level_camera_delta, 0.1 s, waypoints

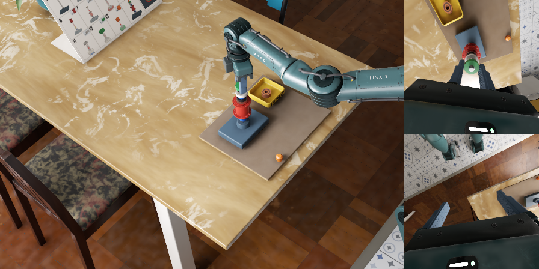R 507 1209 1313, 0 100 0, -79 0 -61, 110. L -11 1355 1271, 0 100 0, 24 0 -97, 33. Camera 1573, -7 78 63, 100 9 0

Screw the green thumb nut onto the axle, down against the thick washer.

R500501500 L500500500499579500467
